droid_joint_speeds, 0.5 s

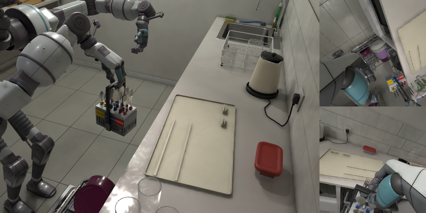R joints 115 29 -60 114 57 -102 83, 709 22 1141, 4 21 -98, 99 -13 1, 8, tips 21 44 153, 30 72 155, 6 73 154. L joints 90 93 -51 105 143 -77 109, 588 413 1139, 16 -99 0, -1 0 100, 29, tips 22 -34 153, 30 -82 155, 6 -83 154. Torso joints 378. Base. Camera 1258 -817 1699, -32 77 -56, 90 42 7

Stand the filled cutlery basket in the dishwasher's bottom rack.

[-0.33, 0.38, -0.03, 0.42, -0.13, 0.21, 0.01, 1.00, 0.000, 0.000, 0.000, 0.000, 0.000, 0.000, 0.000, 0.000, 0.000, 0.00, 0.00, 0.00, 0.00, 0.00, 0.00, 0.00, 0.76, 0.000, 0.000, 0.000, 0.000, 0.000, 0.000, 0.000, 0.000, 0.000, 0.001, 0.000, 0.000, 0.000]
